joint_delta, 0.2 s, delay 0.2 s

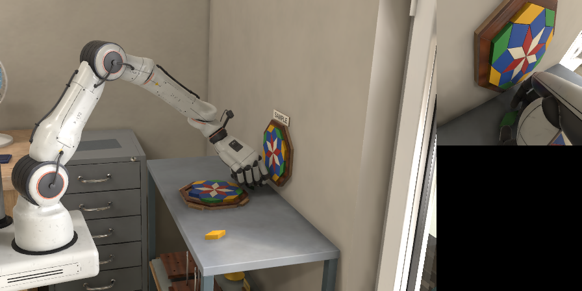R joints -19 27 97 -67 53 112, 742 105 9, 31 14 -94, 42 -91 0, 25, tips 23 34 154, 24 98 157, 9 62 105, -14 57 94, -30 56 84. Torso joints 413. Base. Camera -21 -1311 618, 39 87 -28, 92 -40 3

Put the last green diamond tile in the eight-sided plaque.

R500501502496499506492t501507500i501494500m500500499r500501499l500500500 B500500500
